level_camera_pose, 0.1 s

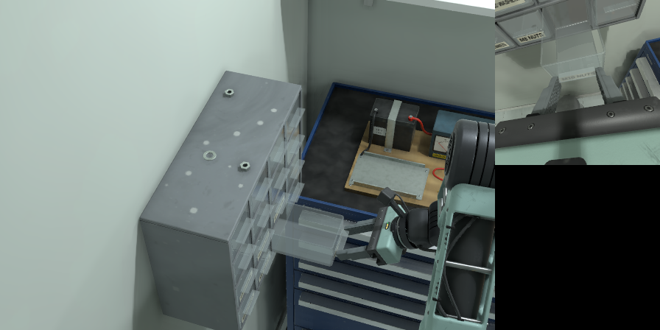R 141 1199 909, -78 57 28, 34 0 94, 56. Camera 2393, -4 73 69, 100 5 0
R535800477422557528534500594056

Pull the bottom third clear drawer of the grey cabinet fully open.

R536800477423557528534500594072
